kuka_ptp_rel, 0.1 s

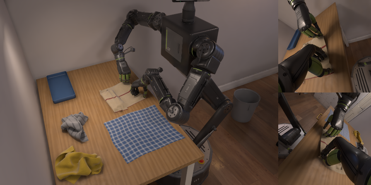R joints 44 80 -75 122 103 -46 -64, 287 -244 817, 0 1 -100, 2 100 1, 0, tips 14 36 123, 21 46 124, 6 47 125, -13 47 121, -27 49 109. L joints 41 17 -85 120 25 -71 30, 258 -100 795, 0 0 -100, -40 91 0, 39, tips 14 -15 124, 21 -71 125, 4 -68 125, -13 -66 122, -28 -71 109. Torso joints 411. Base. Camera 716 948 1672, -31 -73 -60, -91 42 -4

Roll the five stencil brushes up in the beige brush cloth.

L: PTP_REL {A1 -0.01, A2 -0.31, A3 -0.01, A4 -0.23, A5 -0.05, A6 -0.08, A7 0.03}
L: GRIP(23.6)
L: SET_index({index_x 0.0, index_y 1.6, index_z 0.0})
L: SET_middle({middle_x 0.0, middle_y 2.5, middle_z 0.0})
L: SET_ring({ring_x 0.0, ring_y 1.4, ring_z 0.1})
L: SET_little({little_x 0.0, little_y 1.2, little_z 0.0})
